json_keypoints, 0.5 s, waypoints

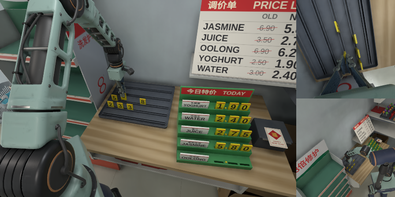R 365 433 82, 1 1 -100, -72 -69 -1, 5. Base. Camera 155 -230 658, 36 64 -68, 85 -53 -5
{"arm": {"points": [364.7, 432.0, 202.1, 374.3, 441.5, 82.2, 356.4, 424.2, 82.0]}, "base": [0.0, 0.0, 0.000]}

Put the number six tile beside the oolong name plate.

{"arm": {"points": [386.2, 347.6, 277.9, 393.5, 355.4, 157.9, 379.4, 341.3, 157.8]}}
